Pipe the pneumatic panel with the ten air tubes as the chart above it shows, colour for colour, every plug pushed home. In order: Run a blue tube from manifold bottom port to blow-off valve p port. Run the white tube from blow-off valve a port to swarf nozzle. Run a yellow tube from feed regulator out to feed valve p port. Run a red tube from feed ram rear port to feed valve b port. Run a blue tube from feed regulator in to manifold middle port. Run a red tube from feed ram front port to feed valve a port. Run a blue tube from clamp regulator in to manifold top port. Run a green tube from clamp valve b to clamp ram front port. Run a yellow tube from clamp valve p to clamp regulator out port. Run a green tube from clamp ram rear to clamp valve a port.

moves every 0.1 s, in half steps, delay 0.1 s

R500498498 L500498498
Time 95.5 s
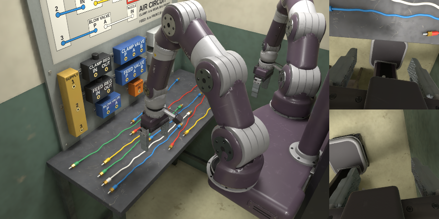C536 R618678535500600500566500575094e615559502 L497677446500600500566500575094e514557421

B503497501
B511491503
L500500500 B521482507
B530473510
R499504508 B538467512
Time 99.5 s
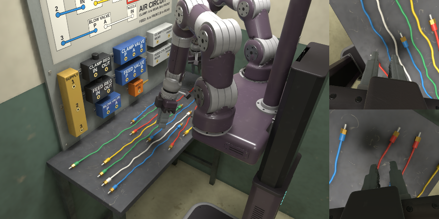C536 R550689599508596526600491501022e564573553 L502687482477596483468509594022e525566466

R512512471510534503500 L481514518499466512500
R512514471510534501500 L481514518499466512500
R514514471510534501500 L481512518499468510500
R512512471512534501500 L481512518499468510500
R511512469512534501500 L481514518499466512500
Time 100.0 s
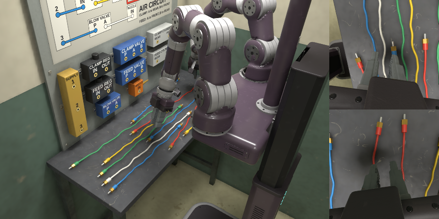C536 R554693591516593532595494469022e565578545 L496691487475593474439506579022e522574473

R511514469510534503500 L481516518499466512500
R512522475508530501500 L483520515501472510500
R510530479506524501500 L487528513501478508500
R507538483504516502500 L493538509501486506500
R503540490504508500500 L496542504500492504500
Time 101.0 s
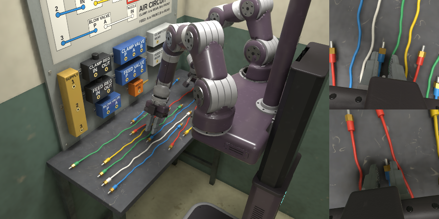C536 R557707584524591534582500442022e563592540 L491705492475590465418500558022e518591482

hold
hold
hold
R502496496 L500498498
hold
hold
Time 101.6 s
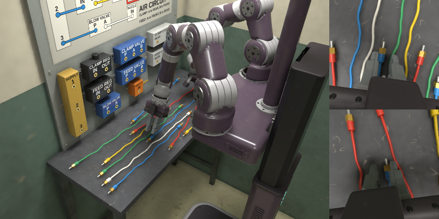C536 R557707584524591535582500442022e563592540 L492704492475590465418500558022e518591482

hold
R499504490 L499510492500498500500
R497512484 L499522488500496498500
R497520484 L501528488
R499524488 L501530492
R499522494 L502526496
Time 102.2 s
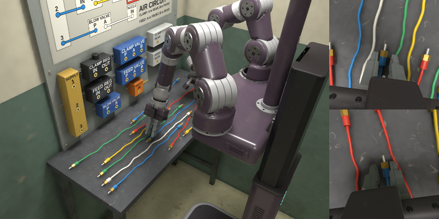C536 R556709582525591534582500442022e562594539 L491709490477591465417501556022e517594482

R502516496 L500518498
R502508496 L500508498
L502506498502500500500
hold
R500498500500500500478 L500506498500500498478
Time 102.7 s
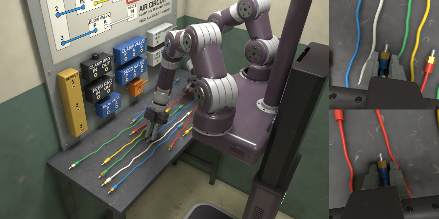C536 R557713581524591534582500442022e561598539 L491712490476591465417500556022e517598483

hold
hold
hold
hold
hold
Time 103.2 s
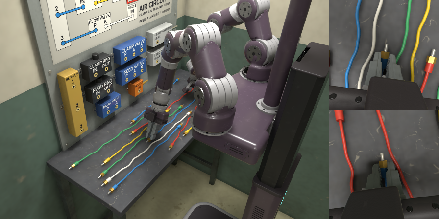C536 R557714581524591534582500442013e561598539 L491712490476590464417500556013e517598483

R500486496 L501492494
R499472494 L501478492
R501454490500500498500 L501456490
R503442484 L504442482498500498500
R503444470498500496500 L507442465496500494500
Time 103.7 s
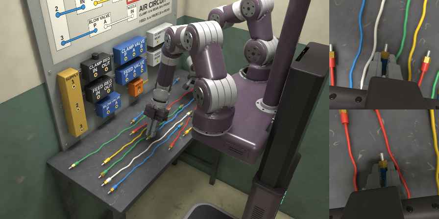C536 R556706580525591535582500443013e562593538 L492706489477591465417500556013e517593481

R506456453496500494500 L509452445493500491500
R507470435495500492500 L512466423489500487500
R505486421493498491500 L514480410487500485500
R508510427493498493500e478496478 L513502417489498487500
R507530441496500494500e469514491 L510522431491498491500
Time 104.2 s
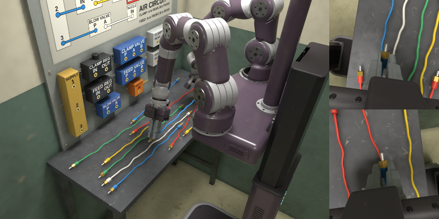C536 R558698565529590532583493444013e562582529 L495697472486590459418513556013e516581474

R504548457496500496500e468534499 L508542451494500495500
R503556470 L507552463
R504552478e474544504 L504548474498500498500e483542511
R505544484500500500500 L504540482
R503532492 L501530490
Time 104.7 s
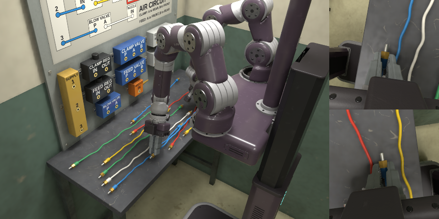C536 R559711555532590529582489444013e555590528 L497709461491589455419520555013e511589473

R502518498 L500518496
R502510500
hold
L498500500
hold
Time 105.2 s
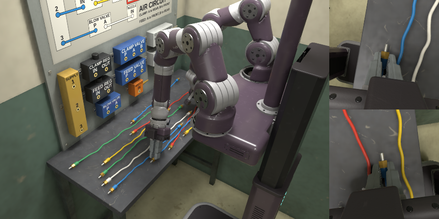C536 R559713555531590530582490444013e554594529 L497712460491589455419519555013e510593474

hold
hold
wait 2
R502510500500500498510 L500498498500500500510
R502510500500500498509 L500498498500500500509
hold
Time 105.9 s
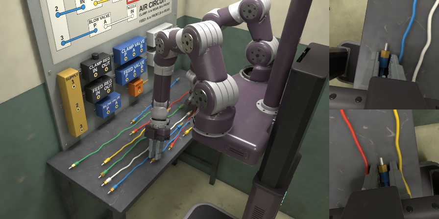C536 R559713554532590530582490444021e554594528 L497712460491589456419519555023e510593474

hold
R496508502 L498496504
R496500502 L498488502
R496486502 L498478502
R496468500 L496466500
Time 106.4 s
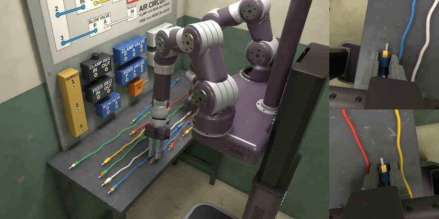C536 R559713555532590530582490444022e554594528 L497711460491589455419519555022e510592474

R492456499498500502500 L490458497500502502500
R482458498495500506500 L473460492502502504500
R466468499493502509500 L451470490502500506500
R446480501491504511500 L427482488504502506500
R434490502487504513500 L409490488505502508500
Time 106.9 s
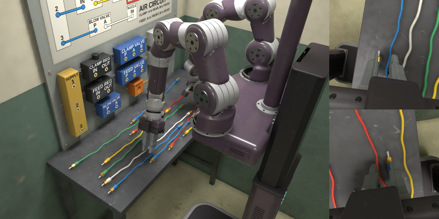C536 R553703555527593526582492444022e554584528 L488701459488590457419516556022e508584469

R430494502485504515500 L403494488507502509500
R430496502487504515500 L402494486507504511500
R432496500489504515500 L402494484507504511500
R432496502495504510500 L402496486505502512500
R430498504501502506500 L400498486505502512500
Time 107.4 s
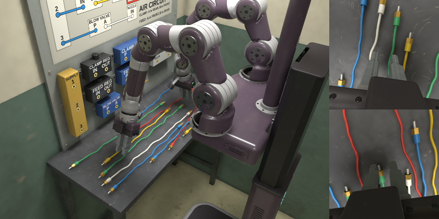C536 R533702556516598515581496441022e548581532 L462700455480591463419506558022e497584460

R432502508508502501500 L400502486507504511500
R434502508514502497500 L400504486507504511500
R436502507517502493500 L402504486507504511500
R435502510519502492500 L402504486507504511500
R441504509520502494500 L409506490507502509500
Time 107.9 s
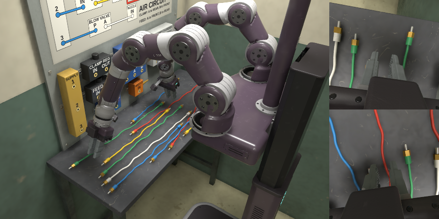C536 R515703558520595525580499439022e538588528 L435701451471591469420495560022e486589453

R451508508516502495500 L423508490507502509500
R464512507512502497500 L443510493505502508500
R480514504508500497500 L468510497502502506500
R492510501504500500500 L486508499
R498504500 L496504500
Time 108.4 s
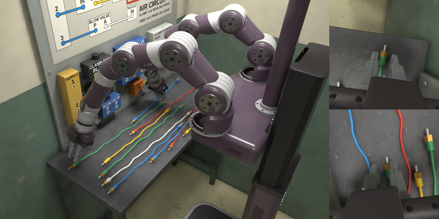C536 R504706559525590535578503438022e531599524 L418704448466590473422489561022e478597449

hold
hold
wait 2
R504498502 L504498502
R506500501
R504500502 L504498502
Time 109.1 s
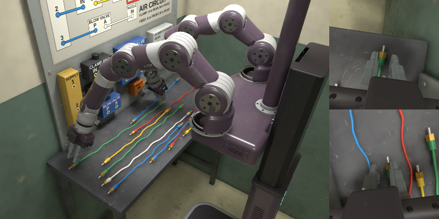C536 R504706560524591535579503438022e531599524 L418704449465590473422488561022e478598449

hold
hold
R503506492 L504508502
R503516486 L504520504
R503522488 L502526504
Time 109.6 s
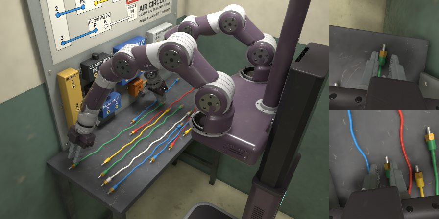C536 R504708558524591535578503438022e531600524 L418706449466590473422488561022e478598449

R501524492 L500526502
R502522496 L502524502
R502518498 L504516500
L504506500
L502500500
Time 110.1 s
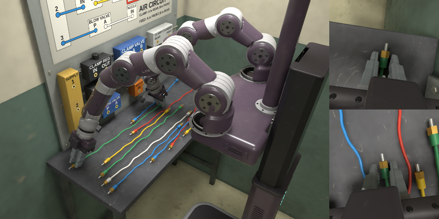C536 R504714557524591535578503438022e529605523 L418712450466590473422488561022e478605450

hold
R504500500500500500478 L502498500500500500478
hold
hold
hold
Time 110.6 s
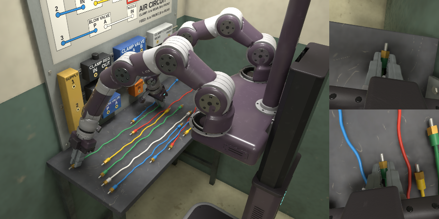C536 R504714557524591535578503438013e530605523 L418713450466590473422488561013e477605450

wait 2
R504488498 L506486498
R508474495 L509472493
R513456491498500498500 L515456489498500498500
R521444486 L521446484496500496500
R530446477498500496500 L532446475496498494500
